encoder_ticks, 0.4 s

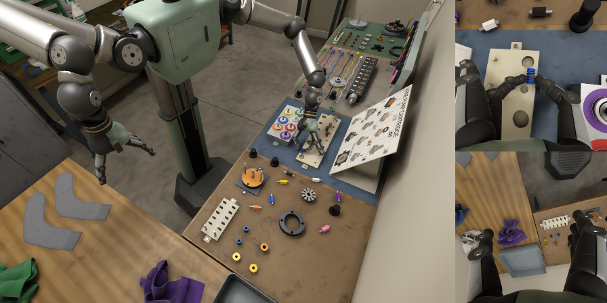R joints 17 131 -13 130 -68 34 36, 325 -455 1267, 0 0 -100, 0 100 0, 126, tips 0 -75 145, 23 74 147, 0 74 147, -23 74 147. L joints 53 54 -82 88 -35 4 123, 568 202 911, 28 -56 -78, -96 -23 -18, 12, tips 0 14 144, 23 -92 138, 0 -15 146, -23 -89 139. Torso joints 896. Base. Camera 822 -515 1789, -46 42 -78, 73 68 -6
2238,3539,1904,3522,1272,2438,2453,126,0,-75,145,23,74,147,0,74,147,-23,74,147,2646,2665,1116,3048,1654,2098,3447,12,0,14,144,23,-92,138,0,-15,146,-23,-89,139,896,0,0,2048

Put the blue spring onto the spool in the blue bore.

2239,3539,1903,3523,1272,2438,2453,126,0,-75,145,23,74,147,0,74,147,-23,74,147,2665,2688,1133,3091,1623,2089,3471,0,0,13,144,23,-95,136,0,-12,144,-23,-90,139,897,0,0,2048
